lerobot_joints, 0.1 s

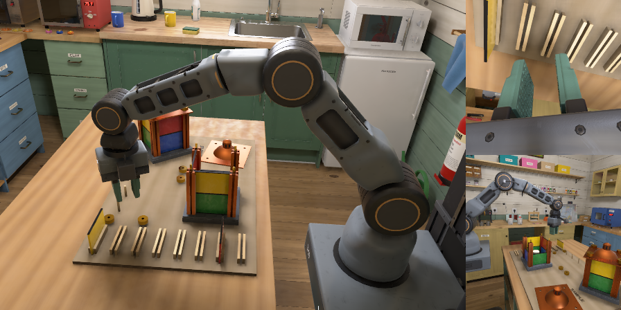R joints 6 37 78 0 66 57, 593 -58 147, -1 0 -100, -89 -46 1, 26. Torso joints 512. Base. Camera 363 598 649, 1 -86 -52, -100 -4 5
{"j1.pos": 6.2, "j2.pos": 37.2, "j3.pos": 77.7, "j4.pos": -0.1, "j5.pos": 65.8, "j6.pos": 56.6, "grip.pos": 28, "t1.pos": 511.8, "forward.pos": 0.0, "left.pos": 0.0, "turn_left.pos": 0.0}

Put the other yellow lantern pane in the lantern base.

{"j1.pos": 4.3, "j2.pos": 45.8, "j3.pos": 68.2, "j4.pos": 0.0, "j5.pos": 66.2, "j6.pos": 72.0, "grip.pos": 28, "t1.pos": 511.8, "forward.pos": 0.0, "left.pos": 0.0, "turn_left.pos": 0.0}
